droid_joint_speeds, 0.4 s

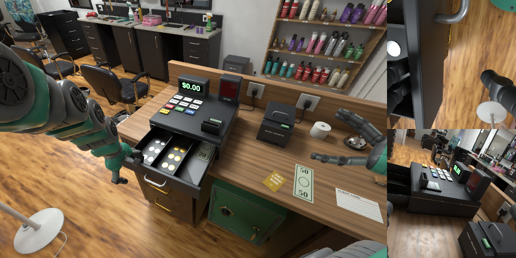R joints 72 3 28 32 23 27 -53, 364 -370 1174, 70 71 -7, 66 -62 43, 126, tips 0 -75 146, 12 74 147, -12 74 147. L joints 8 -3 -1 35 13 12 -43, 401 227 957, 19 -9 -98, -89 41 -21, 69, tips 0 41 146, 12 -45 147, -12 -45 147. Camera 34 0 1498, 74 0 -67, 0 -100 0

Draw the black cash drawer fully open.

[0.00, 0.00, 0.00, 0.00, 0.00, 0.00, 0.00, 0.00, 0.000, 0.000, 0.000, 0.000, 0.000, 0.000, 0.000, 0.000, 0.000, 0.03, -0.01, 0.01, 0.01, -0.02, 0.00, -0.02, 0.60, 0.000, 0.000, 0.000, 0.000, 0.011, -0.001, 0.000, 0.010, -0.001]
